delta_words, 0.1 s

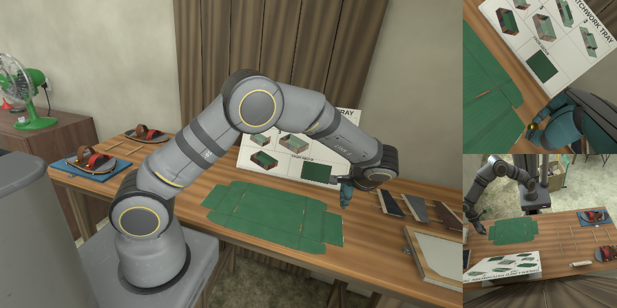R 331 409 521, 1 100 0, 27 0 96, 3, tips 13 28 104, 14 50 105, 5 38 53. Base. Camera 486, 1 45 89, 100 -3 0

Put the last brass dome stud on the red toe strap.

R left 77 up 18 away 68 ccw 10 tipleft 1 close 3t502512496i501488496m500500500 B500500500
